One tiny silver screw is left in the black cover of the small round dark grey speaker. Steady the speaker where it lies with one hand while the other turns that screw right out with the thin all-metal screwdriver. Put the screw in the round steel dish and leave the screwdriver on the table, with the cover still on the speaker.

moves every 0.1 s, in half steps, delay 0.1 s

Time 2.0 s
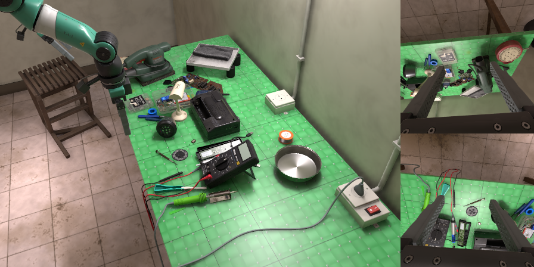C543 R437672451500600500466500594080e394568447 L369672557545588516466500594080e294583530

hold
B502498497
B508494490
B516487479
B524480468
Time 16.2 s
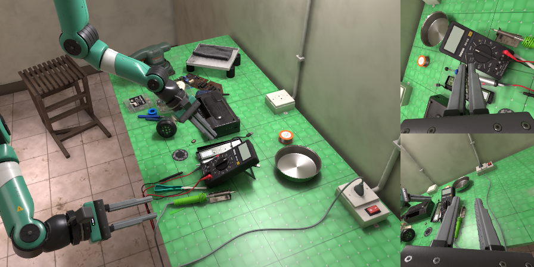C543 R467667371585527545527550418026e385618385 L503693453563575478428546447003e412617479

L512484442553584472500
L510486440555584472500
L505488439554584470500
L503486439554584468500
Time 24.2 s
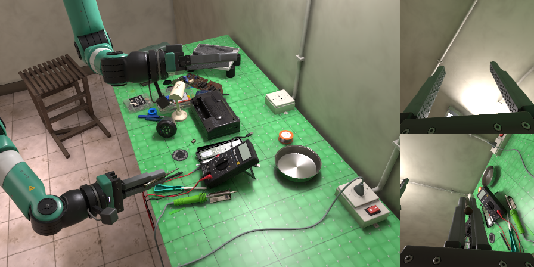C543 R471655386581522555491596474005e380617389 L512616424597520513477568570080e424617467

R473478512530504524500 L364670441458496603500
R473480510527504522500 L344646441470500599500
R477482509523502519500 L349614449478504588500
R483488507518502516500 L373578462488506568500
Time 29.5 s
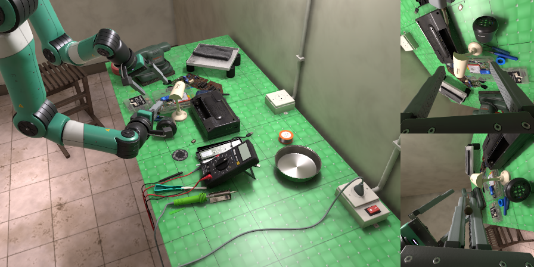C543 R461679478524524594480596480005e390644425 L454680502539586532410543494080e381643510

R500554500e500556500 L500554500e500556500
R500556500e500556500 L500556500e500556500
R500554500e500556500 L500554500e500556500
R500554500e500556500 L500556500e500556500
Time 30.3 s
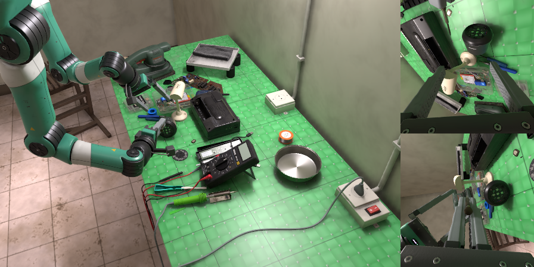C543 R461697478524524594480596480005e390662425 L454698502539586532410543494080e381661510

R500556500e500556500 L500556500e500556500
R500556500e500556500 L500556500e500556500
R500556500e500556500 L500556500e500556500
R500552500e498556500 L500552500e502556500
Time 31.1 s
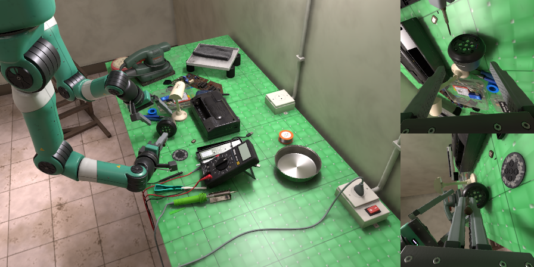C543 R461712478524524594480596480005e390678425 L454712502539586532410543494080e381678510

hold
hold
hold
L502508502
L507518503
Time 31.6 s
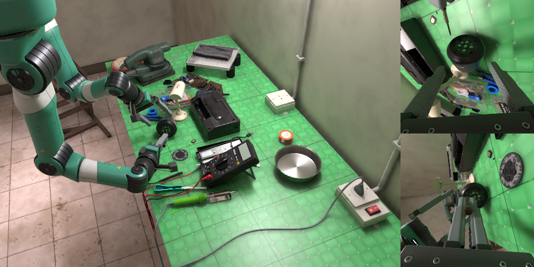C543 R461712478524524594480596480005e390678425 L454713502539586532410543494080e381678510

L513532508
L518546514498498500500
L521550517
L521548517
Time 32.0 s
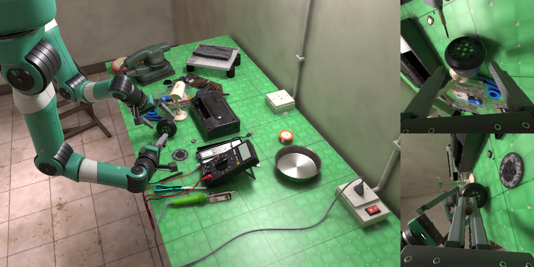C543 R461712478524524594480596480005e390678425 L457719504539587531410543493080e381678511

L516538514
L514528510
L509518507
L505512503500500500460
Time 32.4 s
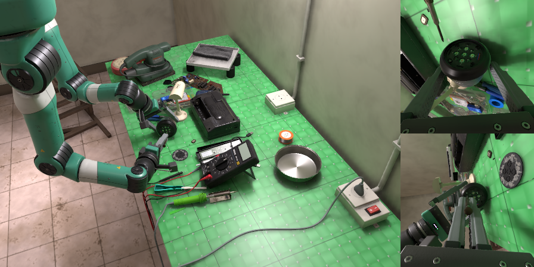C543 R461712478524524594480596480005e390678425 L459724506539587531410543493080e382678511

R501502506 L502506502500500500460
R500504512 L502504500500500500460
R501506522 L500504500500502500490
R502506530 L500504500500502500490
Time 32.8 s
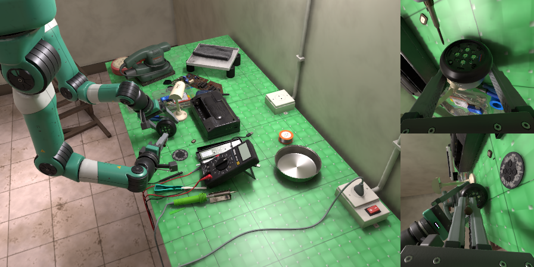C543 R461713479524524594480596480005e390678425 L460725506539587531410543493069e382678511

R502506530 L500504500500500500490
R501506524
R500504514 L500506500
hold
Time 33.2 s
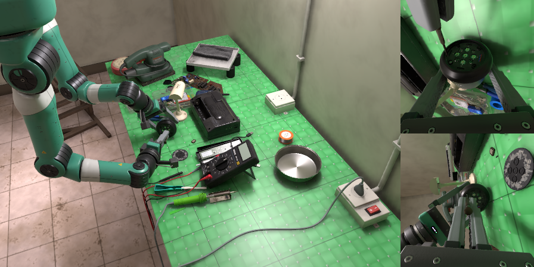C543 R461713484524524594480596480005e390679424 L460725506539587531410543493069e382678511

R500500502500498500500 L500508500
hold
hold
hold
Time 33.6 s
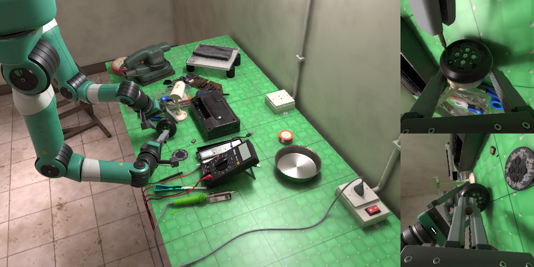C543 R461713484523524594480596480005e390679424 L460725506539587531410543493069e382678511

hold
hold
hold
R502500498
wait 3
R500498500500510540500
R502498500501518581500
R502498502502524615500
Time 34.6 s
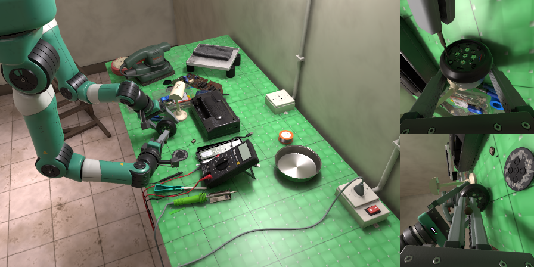C543 R461713484523525594476595480005e390679424 L460725506539587531410543493069e382678511

R502498502504526625500
R502498502503528631500
R502498500503528631500
R504500499503530631500
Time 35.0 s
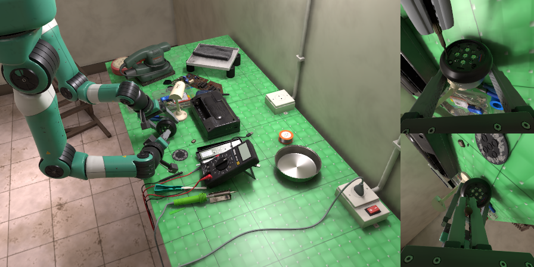C543 R462713484514537592416553491005e395679423 L460725506539587531410543493069e382678511

R504500499503528631500
R502500500503528633500
R502500500503528633500
R502500500503528631500
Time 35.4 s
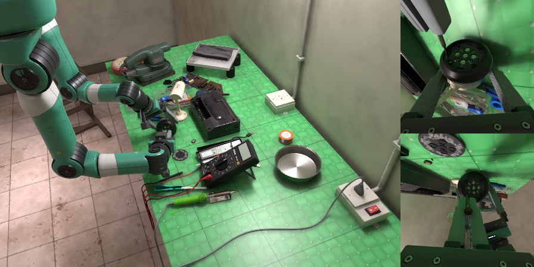C543 R462713484499540592402483506005e405680424 L460725506539587531410543493069e382678511

R502502500503528631500
R502502500503528631500
R502502500502526625500
R502500500501520591500
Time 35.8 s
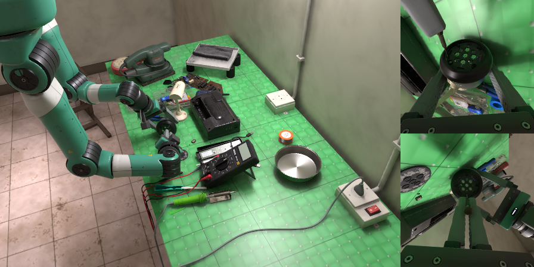C543 R462714484486533594440422518005e415679424 L460725506539587531410543493069e382678511

hold
R500500500
hold
R500500500500500502500
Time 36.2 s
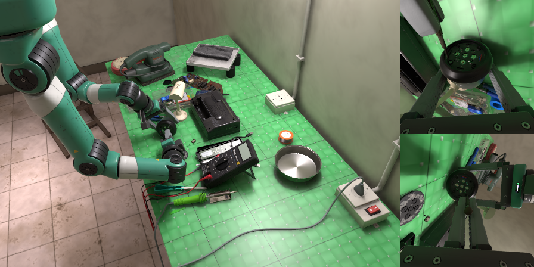C543 R462713484483528595467408521005e417678424 L460725506539587531410543493069e382678511

hold
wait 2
R500502502
R501502506
R501502508
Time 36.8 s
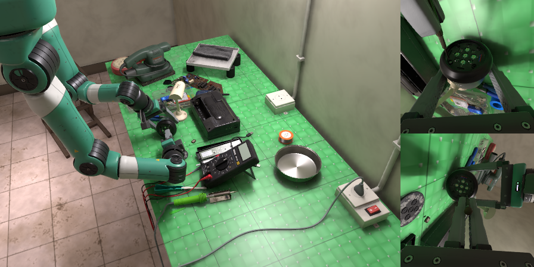C543 R462714485483527595468408521005e417678424 L460725506539587531410543493069e382678511

R501502508499500496500
R501502506499496478500
R499500504499490452500
R499500504498482417500
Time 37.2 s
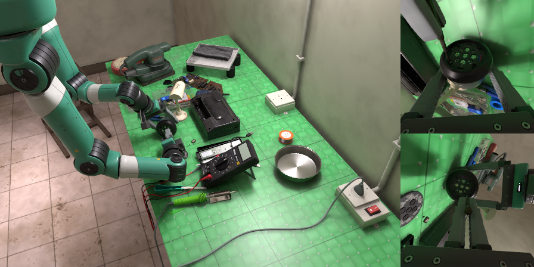C543 R463714486483528594462410521005e416678424 L460725506539587531410543493069e382678511

R499500504498476387500
R497500505497472369500
R497500505496470361500
R497500505496470359500
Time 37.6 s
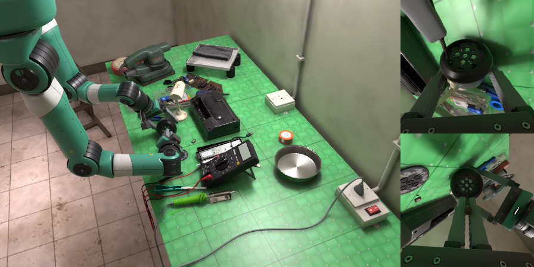C543 R462714486492537592416448514005e408679424 L460725506539586532410543493069e382678511

R497500505496468357500
R496500503496468357500
R496500503495468355500 L498508500500502502500
R496502503495470355500
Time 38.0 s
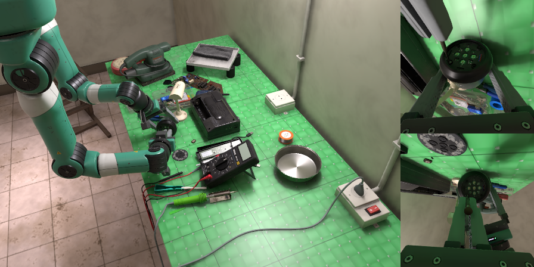C543 R462713486506540591401514500005e400680423 L460725506539586532410543493069e382678511

R496502503495470355500
R496502503496470357500
R496504503494470357500
R498504502494470357500
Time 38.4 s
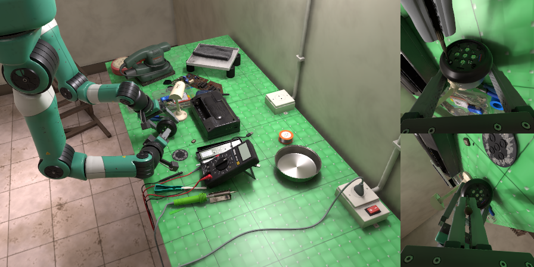C543 R462714486521530593450585484005e391679423 L460725506539586532410544493069e382678511

R498504502494470355500
R500504502494470355500
R500504502495470355500
R500504502496470357500
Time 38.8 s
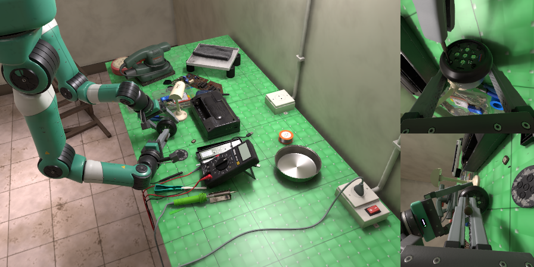C543 R461714486522514596528594480005e395679423 L460725506539586532410543493069e382678511

R502504502496470357500
R503502504494470355500
R503502504494470355500
R503502504495470355500
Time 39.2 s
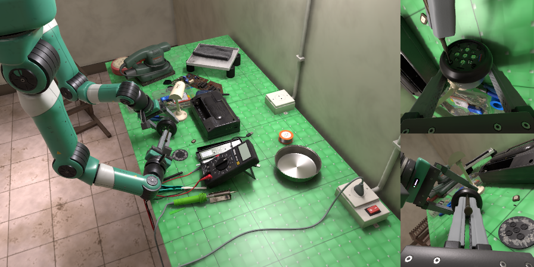C543 R462714486511502599589544489005e407679423 L460725506539586532410543493069e382678511

R503502504496470357500
R503500504498470357500
R503500504497472363500
R503500504498480399500
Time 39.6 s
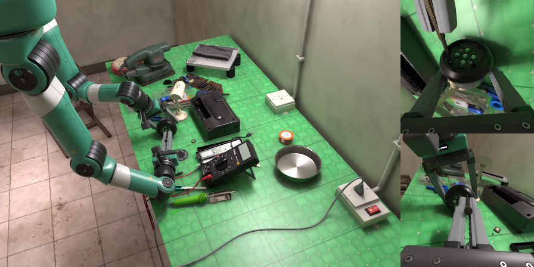C543 R462715486497501600597477503005e416678423 L460725506539586532410543493069e382678511

R501500504500488441500
hold
hold
hold
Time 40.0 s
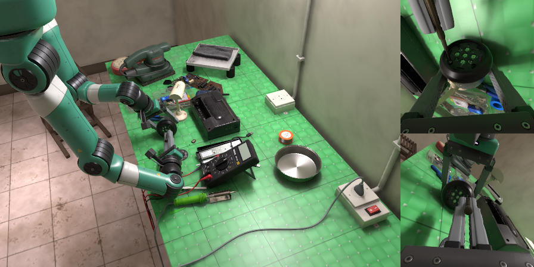C543 R462715486489505599578438511005e420677423 L460725506539586532410543493069e382678511

hold
R500498498
R499498494
R499498492
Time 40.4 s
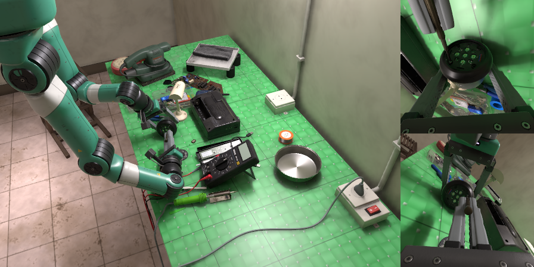C543 R462714486489505599577437511005e420677423 L460725506539586531410543493069e382678511

R499498490499502508500
R497498492501510546500
R497500496503520591500
R496500499504528625500
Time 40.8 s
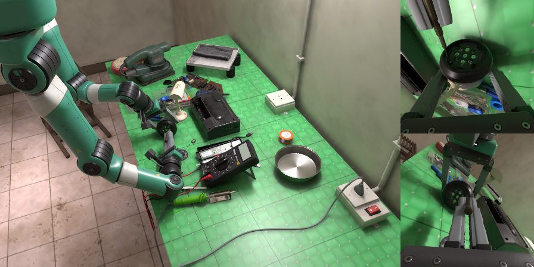C543 R462714484492504600584447509005e418678423 L460725506539586531410543493069e382678511

R496500499506530641500
R498500498505532647500
R498500498505532649500
R498498500505532649500
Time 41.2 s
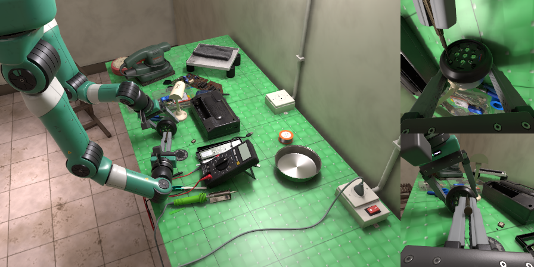C543 R462714484505501600599510495005e410679423 L460725506539586531410543493069e382678511

R496498501505534649500
R498496500505534649500
R498496498505534649500
R500496498507534648500
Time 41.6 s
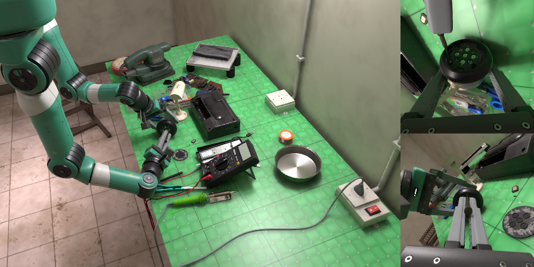C543 R461714485520511597548585480005e394679424 L460725506539586531410544493069e382678511

R500496498507534648500
R500496500505532649500
R502496500505532649500
R502496500505532649500
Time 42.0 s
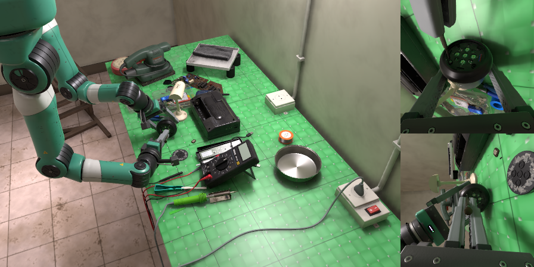C543 R461714485522525594477595480005e391679423 L460725506539586531410544493069e382678511

R502498500503534649500
R502500500503532649500
R504500499503532649500
R504500497503532649500
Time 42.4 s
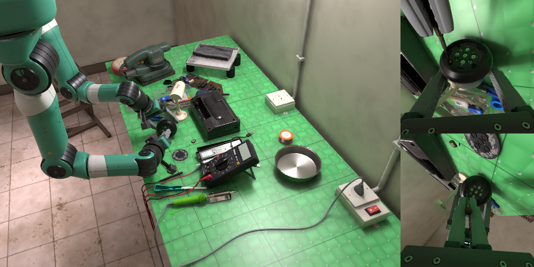C543 R462713485511539592408538495005e398679423 L460725506539586531410543493069e382678511

R502500498503532649500
R502502498503532649500
R502502500503532649500
R502502498503532649500
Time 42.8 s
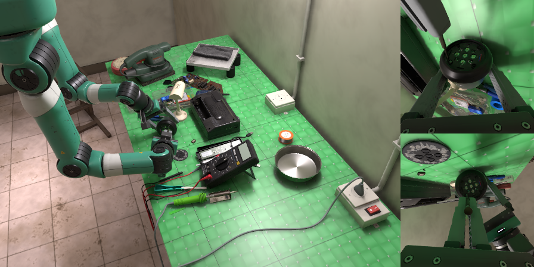C543 R462713485494538592410457512005e409679424 L460725506539586531410543493069e382678511

R502502498502530643500
R500500498503520603500
R500500498500512559500
hold
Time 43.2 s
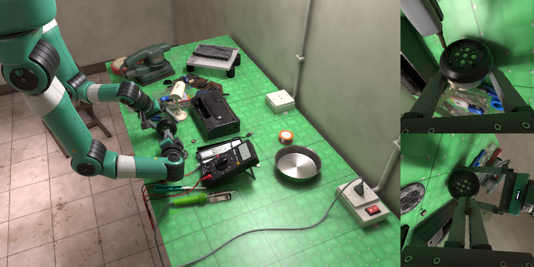C543 R462714485484529594458411520005e416678424 L460725506539586531410543493069e382678511

hold
R500500500500500502500
hold
hold
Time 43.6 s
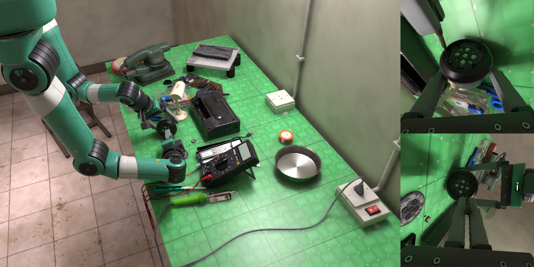C543 R462714484483528595468408521005e416678424 L460725506539586531410543493069e382678511

hold
R500500502
R499502506
R499502508
R499502508501500496500
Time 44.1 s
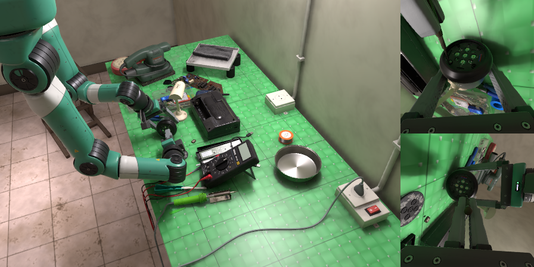C543 R463714485483527595468408521005e417678424 L460725506539586531410543493069e382678511

R499502506501496478500
R499500504499490452500
R499500504498482417500
R499500504496476387500
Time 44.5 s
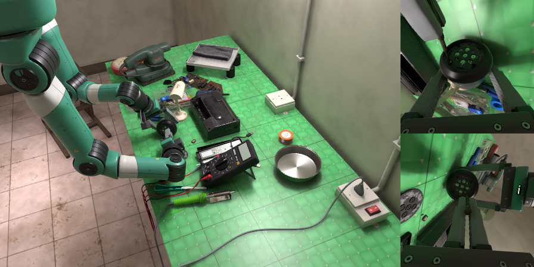C543 R462714486484529594459411520005e416678424 L460725506539586531410543493069e382678511

R497500505495472369500
R497500505496472361500
R497500505496470357500
R497500505496470357500
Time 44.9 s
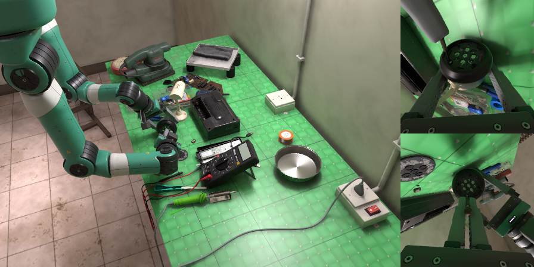C543 R462714486496539592407465511005e405680424 L460725506539586532410544493069e382678511

R496500503496468357500
R496500503496468357500
R496502503496468357500
R496502503495470355500
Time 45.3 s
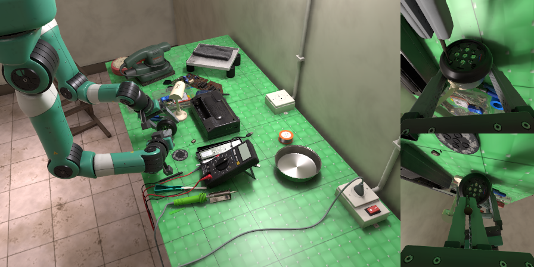C543 R462714486512538592410542494005e395679423 L460725507539586532410544493069e382678511

R496502503495470355500
R496502503496470357500
R498502502494470357500
R498504502494468357500
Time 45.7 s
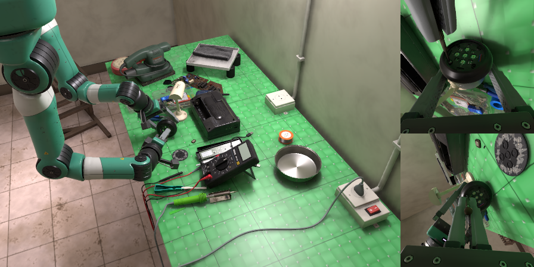C543 R462714486522528593459590483005e391679423 L460725507539586532410544493069e382678511

R498504502494468357500
R500504502496470357500
R500504502495470355500
R500504502495470355500
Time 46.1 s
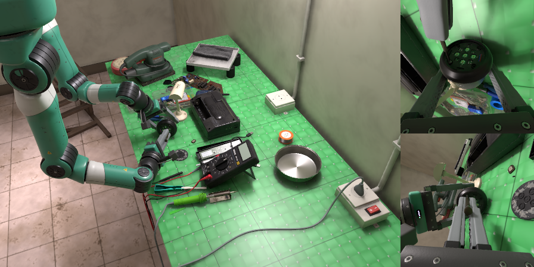C543 R462714486521510597547586481005e397679424 L460725507539586532410543493069e382678511

R501502504494470355500
R501502504494470357500
R503502504496470357500
R503502504496470357500
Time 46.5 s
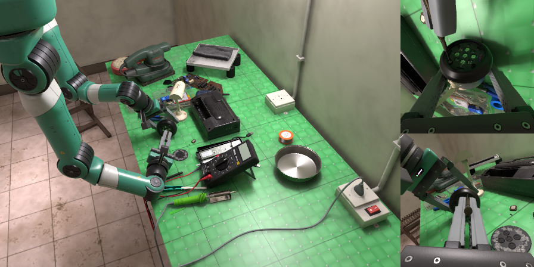C543 R462714486508501600596525492005e410679423 L460725507539586532410543493069e382678511

R503500504495470355500
R501500504497472363500
R501500504498480399500
hold
